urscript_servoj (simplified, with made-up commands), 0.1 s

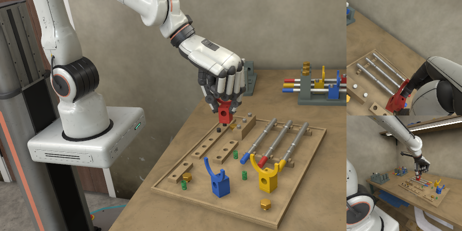R joints 11 -11 128 -2 30 -17, 544 -65 145, 1 -1 -100, 99 -11 1, 10, tips 21 45 176, 22 88 178, 9 64 89, -14 61 80, -31 59 73. Torso joints 429. Base. Camera 766 -903 541, -36 83 -42, 93 34 -13
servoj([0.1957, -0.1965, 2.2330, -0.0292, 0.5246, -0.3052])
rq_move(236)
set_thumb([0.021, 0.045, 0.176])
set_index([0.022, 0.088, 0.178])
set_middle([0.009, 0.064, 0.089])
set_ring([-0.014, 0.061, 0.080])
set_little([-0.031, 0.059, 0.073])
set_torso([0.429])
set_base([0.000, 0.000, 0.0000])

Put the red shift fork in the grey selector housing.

servoj([0.0675, -0.2527, 2.2584, -0.1777, 0.5673, -0.1005])
rq_move(255)
set_thumb([0.023, 0.065, 0.171])
set_index([0.025, 0.069, 0.172])
set_ring([-0.014, 0.060, 0.080])
set_little([-0.030, 0.059, 0.073])
set_base([0.000, 0.000, -0.0001])
